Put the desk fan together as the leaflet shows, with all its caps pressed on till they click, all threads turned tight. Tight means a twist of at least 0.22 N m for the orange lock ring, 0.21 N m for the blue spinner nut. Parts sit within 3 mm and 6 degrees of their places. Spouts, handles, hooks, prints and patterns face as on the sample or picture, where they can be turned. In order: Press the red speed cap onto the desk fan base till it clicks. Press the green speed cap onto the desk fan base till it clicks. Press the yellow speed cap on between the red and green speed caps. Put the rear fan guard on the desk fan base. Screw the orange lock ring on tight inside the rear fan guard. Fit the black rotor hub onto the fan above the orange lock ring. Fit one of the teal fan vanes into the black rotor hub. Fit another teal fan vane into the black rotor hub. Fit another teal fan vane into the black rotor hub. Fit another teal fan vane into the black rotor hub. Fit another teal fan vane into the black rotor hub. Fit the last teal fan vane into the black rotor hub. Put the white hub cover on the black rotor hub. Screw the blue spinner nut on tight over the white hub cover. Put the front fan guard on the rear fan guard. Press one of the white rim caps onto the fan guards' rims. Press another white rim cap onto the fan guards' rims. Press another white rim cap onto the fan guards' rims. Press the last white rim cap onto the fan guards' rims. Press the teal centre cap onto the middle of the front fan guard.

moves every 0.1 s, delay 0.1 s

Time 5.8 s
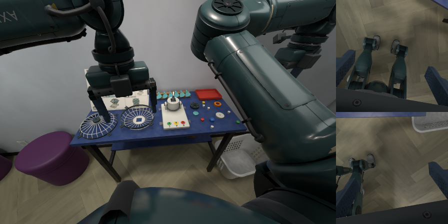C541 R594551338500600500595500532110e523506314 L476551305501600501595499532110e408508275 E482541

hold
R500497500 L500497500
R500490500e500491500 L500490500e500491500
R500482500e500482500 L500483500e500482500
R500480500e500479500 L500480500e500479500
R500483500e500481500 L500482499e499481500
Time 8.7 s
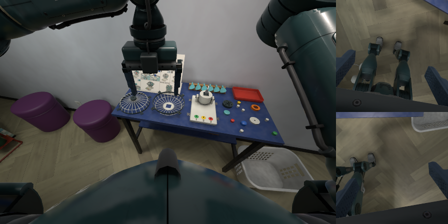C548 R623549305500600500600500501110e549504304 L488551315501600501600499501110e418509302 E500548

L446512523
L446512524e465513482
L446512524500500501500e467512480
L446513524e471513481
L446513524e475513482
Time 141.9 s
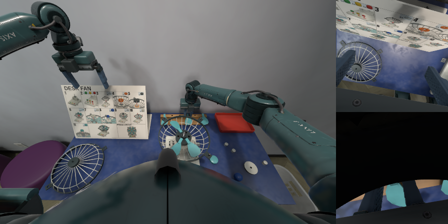C548 R532639366500600498600500501028e571561307 L422567344500600500600500500110e383526282 E500548

hold
R500499500500500500472
hold
hold
hold
hold
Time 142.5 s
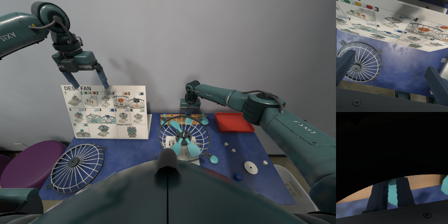C548 R532639366500600499600500501012e571561307 L422566344500600500600500500110e383526282 E500548

hold
R500495499
R500484498
R500473497500501500500
R500465496499503500500
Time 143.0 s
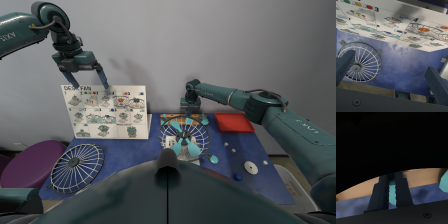C548 R532636366500600499600500501011e573559307 L422567344500600500600500500110e383526282 E500548

R497456495499511500500
R494445494498523500500
R491442491498535500500
R489446488498545501500
R490457484498551501500
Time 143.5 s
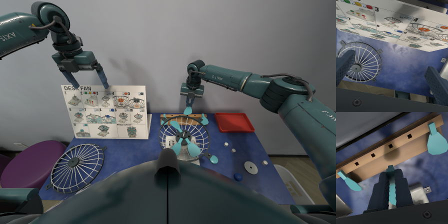C548 R530610363499600497595500468011e580547308 L422567344500600500600500500110e383526282 E500548

R491468479498553501500
R492476476498553502500
R493482474499553502500e517491494
R494487474499552501500
R495491474499553501500
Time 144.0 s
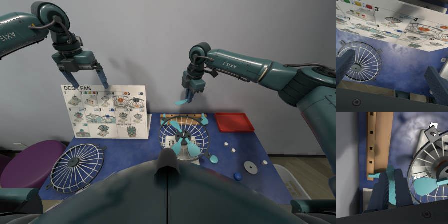C548 R525592351493600499525500403011e588541306 L422567344500600500600500500110e383526282 E500548

R496494475500553502500
R497496476500553502500
R497498477500553501500
R497500478501553500500
R498502479501553500500
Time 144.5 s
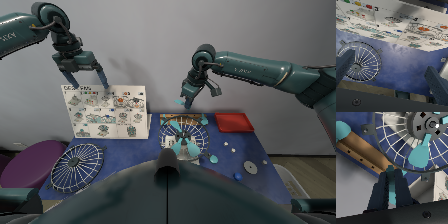C548 R523589337493600506432500427011e595540302 L422567344500600500600500500110e383526282 E500548

R499504479501553501500
R500508478501552500500e499500501
R499512478502550500500
R499516481502545499500
R500523484501536499500
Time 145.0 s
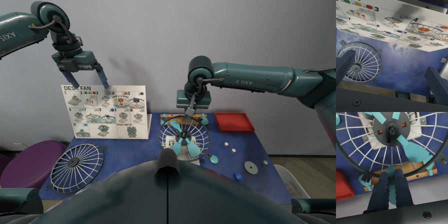C548 R522592325502599513401500516011e595540303 L422566344500600500600500500110e383526282 E500548

R500526489501524500500
R500523495500511500500
R500516499500503500500
hold
R500501500
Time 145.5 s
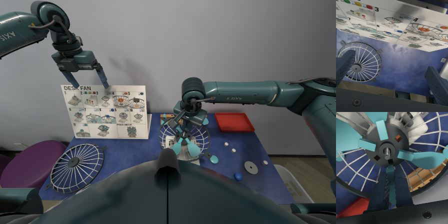C548 R522604320508599512415500552011e592547303 L422566344500600500600500500110e383526282 E500548

hold
hold
R500500499498504501500
R501500498497509502500
R501501498497509503500
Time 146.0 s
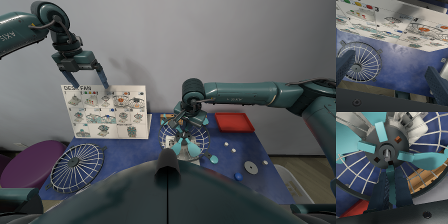C548 R522604320507599510417500556011e593547303 L422566344500600500600500500110e383526282 E500548

R500501497497507502500
R500501498498504501500
R500500500
hold
hold
hold
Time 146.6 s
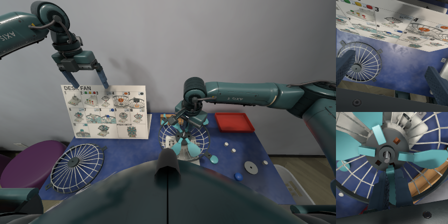C548 R522604319505600507422500563011e594548302 L422566344500600500600500500110e383526282 E500548

R501502500501500499500
R501504500
R500505500
R500505500
R500505499
R500506499
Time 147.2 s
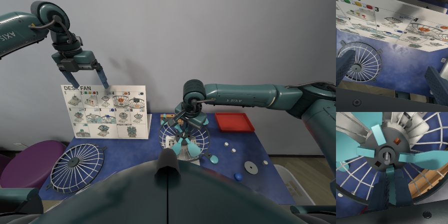C548 R522606319506600507422500563011e593549302 L422566344500600500600500500110e383526282 E500548

R500500500
hold
hold
hold
hold
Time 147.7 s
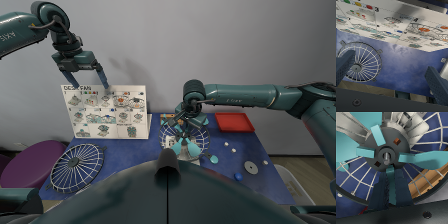C548 R522606319506600507422500563011e593549302 L422566344500600500600500500110e383526282 E500548

hold
hold
R500501499501500500500
R500502499
R500504499
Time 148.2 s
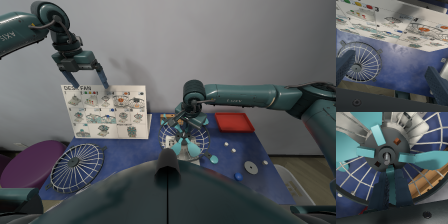C548 R522606319506599508422499563011e593549302 L422566344500600500600500500110e383526282 E500548

R500506499
R500500500
hold
hold
hold
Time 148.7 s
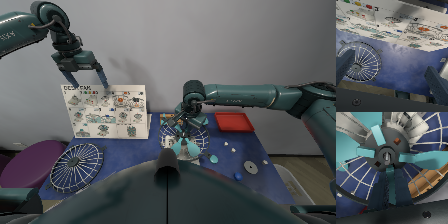C548 R522606319506599508422499563011e594549302 L422566344500600500600500500110e383526282 E500548

hold
hold
hold
R500501499
R500502499
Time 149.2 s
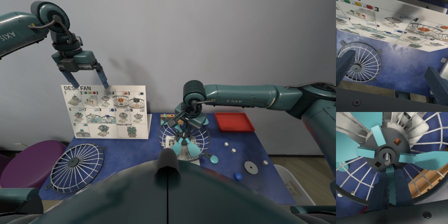C548 R522606319506599508422499563011e594549302 L422566344500600500600500500110e383526282 E500548

R500503500
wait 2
R500503500
hold
R499503500
R500503501
R501503500
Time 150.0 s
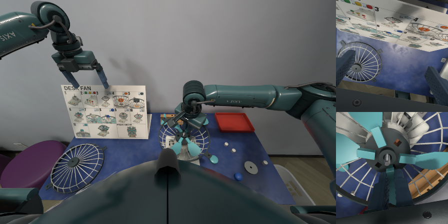C548 R522606319506599508422499563011e593549303 L422566344500600500600500500110e383526282 E500548

hold
R501503500500500499500
R501503499
R501503498
hold
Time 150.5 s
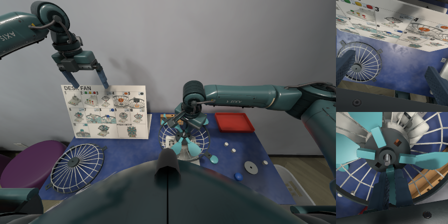C548 R522606319506599509422499563011e593549302 L422566344500600500600500500110e383526282 E500548

R500503499
R499503499
hold
hold
R499503500
R499503501
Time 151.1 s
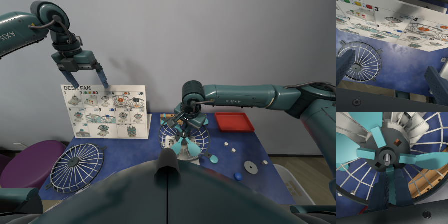C548 R522606319507599509422500563011e593549303 L422566344500600500600500500110e383526282 E500548

hold
R500503502
R501503502
R501502502
R502502502
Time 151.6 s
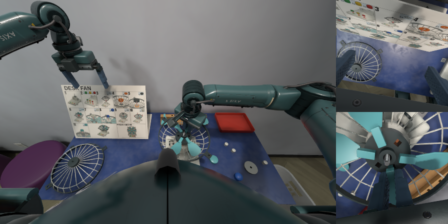C548 R522606319506599508422500562011e593549303 L422566344500600500600500500110e383526282 E500548

R503503502
R503503501
R503503499
R503503498
hold
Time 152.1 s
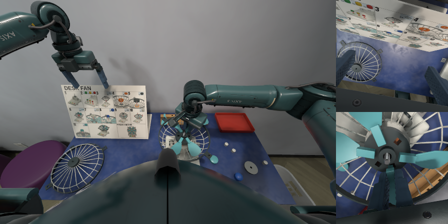C548 R523606319506599509422499563011e594549302 L423566344500600500600500500110e384526282 E500548

R501503497
R500504496
hold
R498504497
R497504496
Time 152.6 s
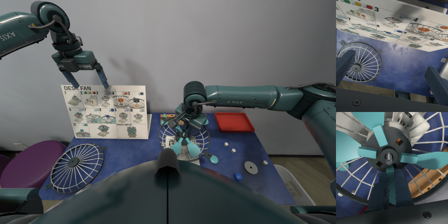C548 R523606319506599510422499563011e594549302 L422566344500600500600500500110e383526282 E500548

R497504497
R497504498
R497504500
R497503502
R498503503
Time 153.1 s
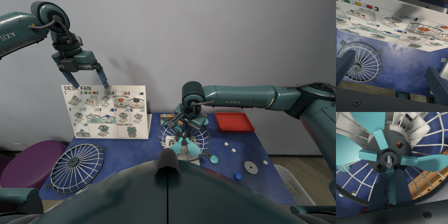C548 R522606318507599509422500563011e593549303 L422566344500600500600500500110e383526282 E500548

R499503503
R499502504
R500502504
R500502504
R501502503
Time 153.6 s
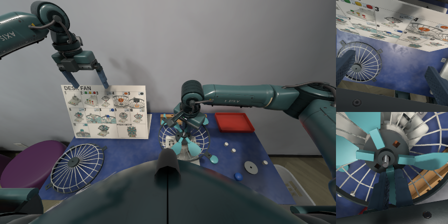C548 R522606319507599508422500563011e592549303 L422566344500600500600500500110e383526282 E500548

R502503502
R501503500
R499501500
R499502500
hold
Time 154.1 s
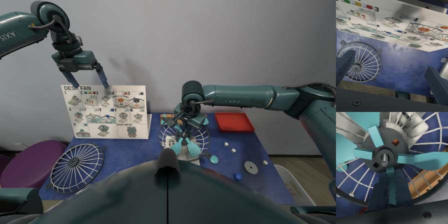C548 R522607320507599508422500563011e592550303 L422566344500600500600500500110e383526282 E500548

R500503500
hold
R500504500
hold
R500503500
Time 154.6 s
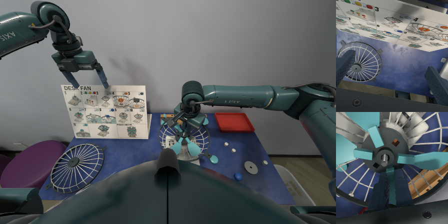C548 R522607320507599509422500563011e593550303 L422566344500600500600500500110e383526282 E500548

R500503500499500500500
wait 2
R499503500
R500503500
R501503500
hold
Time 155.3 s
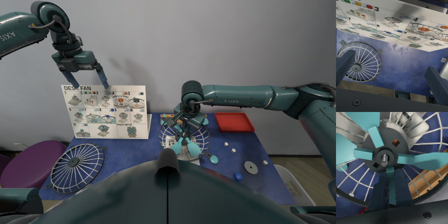C548 R522607320507599508422500562011e592550303 L422566344500600500600500500110e383526282 E500548

R501503499
R501503498
R500503498
hold
R499504498
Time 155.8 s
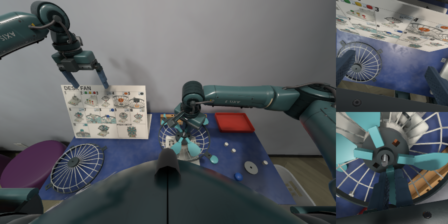C548 R522607320507599509422500562011e593550303 L422566344500600500600500500110e383526282 E500548

R498503498
R498503499
R498504500
R497503500
R498503500
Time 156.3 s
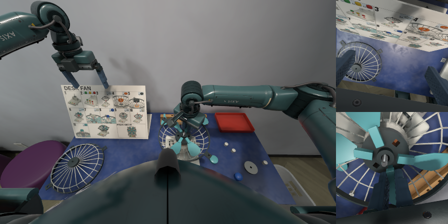C548 R522607320507599508422501562011e592550303 L422566344500600500600500500110e383526282 E500548

R498503501
R499503502
hold
R500502501
R501502502
